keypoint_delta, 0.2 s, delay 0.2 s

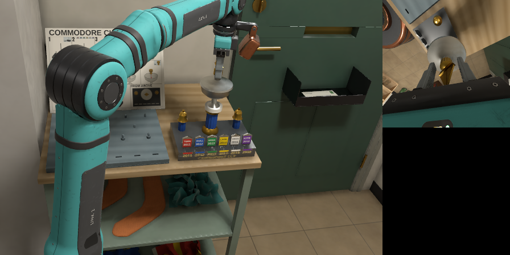R 131 542 1115, 0 100 0, 8 0 100, 50. Camera 1590, 5 57 82, 100 -8 0

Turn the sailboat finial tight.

R499500500563500527440500473
